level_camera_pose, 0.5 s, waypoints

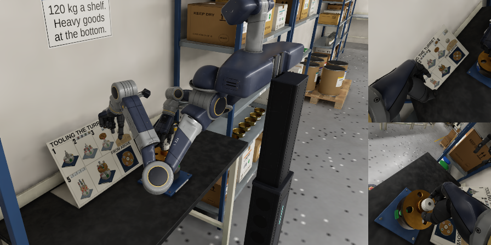R -68 701 1206, 0 100 1, -44 1 -90, 24, tips 16 19 125, 15 74 125, 7 44 71, -10 41 61, -22 41 55. L -245 551 1030, 0 100 0, 64 0 -77, 24, tips 15 -19 125, 15 -74 125, 6 -43 74, -10 -40 66, -21 -39 60. Base. Camera 892, 1 44 90, 100 -2 0
R483675552500600501456501410024t500500500i500500500m500500500r500500500l500500500 L439638508500600500564500423024t500500500i500500500m500500500r500500500l500500500 B500500500

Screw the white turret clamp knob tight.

R483675551500600499553499416023m500500503r500500503l500500502 Lt500501500m500500499
